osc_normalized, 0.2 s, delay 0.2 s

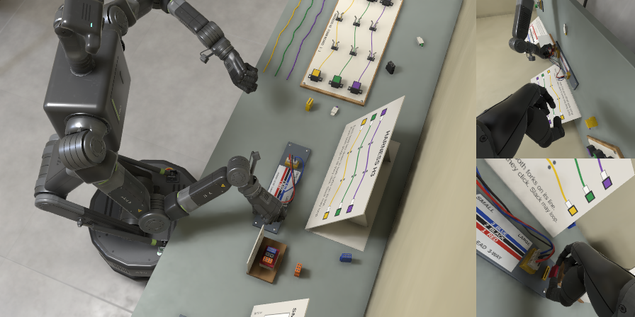R 523 -264 39, -8 -23 -97, 94 -34 0, 14, tips 17 26 107, 18 66 108, 6 44 64, -10 41 57, -22 41 52. L 484 182 151, 87 0 -50, 0 100 0, 8, tips 17 -30 107, 18 -64 108, 6 -43 74, -10 -40 66, -22 -39 60. Base. Camera 525 -959 1724, -5 47 -88, 100 5 -4

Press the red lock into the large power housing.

[0.042, 0.101, -0.005, 0.000, 0.000, 0.000, 1.00, 0.000, 0.000, 0.000, 0.000, 0.000, 0.000, 0.000, 0.000, 0.000, 0.000, 0.000, 0.000, -0.002, 0.006, -0.005, 0.000, 0.000, 0.000, 0.000, 0.000, 0.000, 0.82, 0.000, 0.000, 0.000, 0.000, 0.000, 0.000, 0.000, 0.000, 0.000, 0.000, 0.000, 0.000, 0.000, 0.000, 0.000, 0.000, 0.000, 0.000]
